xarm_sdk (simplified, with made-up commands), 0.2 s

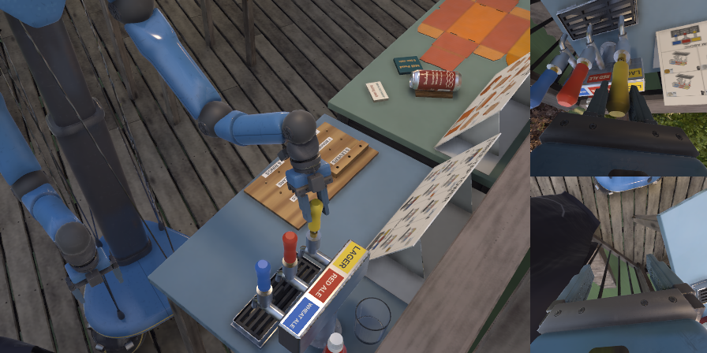R 478 -165 151, 0 0 -100, 0 100 0, 94. L 709 346 340, 40 -5 -91, 12 99 -1, 37. Base. Camera 1289 -133 1341, -56 33 -76, 54 84 -4
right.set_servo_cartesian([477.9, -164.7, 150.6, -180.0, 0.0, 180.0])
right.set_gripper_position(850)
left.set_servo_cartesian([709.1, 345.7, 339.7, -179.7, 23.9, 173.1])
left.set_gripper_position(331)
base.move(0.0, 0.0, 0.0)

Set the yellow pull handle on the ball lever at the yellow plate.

right.set_servo_cartesian([477.8, -164.9, 150.5, -180.0, 0.0, 180.0])
left.set_servo_cartesian([709.3, 344.8, 335.3, -179.7, 23.9, 173.1])
left.set_gripper_position(0)
base.move(-0.1, 0.0, 0.0)
